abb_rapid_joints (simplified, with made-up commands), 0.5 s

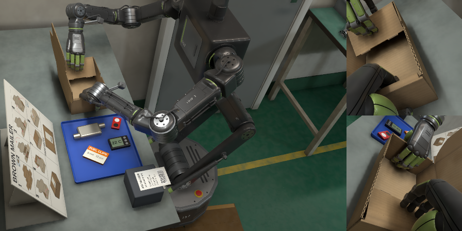R joints 36 37 -20 90 79 -91 -57, 480 -246 874, 2 6 -100, 16 98 6, 48, tips 15 17 124, 21 79 125, 4 80 125, -13 77 122, -28 78 109. L joints 68 25 -86 84 93 -52 -27, 453 -34 820, -14 1 -99, -18 98 4, 4, tips 14 -39 123, 20 -57 124, 5 -60 124, -12 -62 121, -27 -63 110. Torso joints 410. Base. Camera 776 1086 2112, -36 -58 -73, -92 34 19
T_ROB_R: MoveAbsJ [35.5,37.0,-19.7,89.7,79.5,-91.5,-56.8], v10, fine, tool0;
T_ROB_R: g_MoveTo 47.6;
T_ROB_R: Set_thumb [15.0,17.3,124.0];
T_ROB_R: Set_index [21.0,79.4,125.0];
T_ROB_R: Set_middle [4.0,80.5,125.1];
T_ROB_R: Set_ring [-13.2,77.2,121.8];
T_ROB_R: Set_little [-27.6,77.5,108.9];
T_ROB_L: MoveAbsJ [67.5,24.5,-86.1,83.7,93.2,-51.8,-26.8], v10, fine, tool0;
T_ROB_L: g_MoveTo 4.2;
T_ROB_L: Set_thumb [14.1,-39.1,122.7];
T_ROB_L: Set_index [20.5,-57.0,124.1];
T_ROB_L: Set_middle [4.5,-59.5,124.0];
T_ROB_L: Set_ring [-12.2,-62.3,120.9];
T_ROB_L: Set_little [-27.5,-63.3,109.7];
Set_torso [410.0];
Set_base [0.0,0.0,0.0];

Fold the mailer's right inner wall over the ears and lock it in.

T_ROB_R: MoveAbsJ [37.3,36.1,-23.2,85.2,78.4,-94.0,-64.0], v50, fine, tool0;
T_ROB_R: g_MoveTo 20.8;
T_ROB_R: Set_thumb [16.0,34.9,121.3];
T_ROB_R: Set_index [21.0,67.5,124.3];
T_ROB_R: Set_middle [3.9,71.7,124.6];
T_ROB_R: Set_ring [-12.5,74.0,121.1];
T_ROB_R: Set_little [-27.6,72.9,108.9];
T_ROB_L: MoveAbsJ [66.8,24.4,-86.5,82.8,93.1,-51.5,-26.9], v20, fine, tool0;
T_ROB_L: g_MoveTo 0.0;
T_ROB_L: Set_thumb [17.7,-61.5,112.6];
T_ROB_L: Set_index [20.0,-47.3,120.5];
T_ROB_L: Set_middle [4.6,-53.8,122.0];
T_ROB_L: Set_ring [-12.1,-60.8,120.5];
T_ROB_L: Set_little [-27.5,-60.2,108.7];
Set_base [0.0,-0.1,0.0];
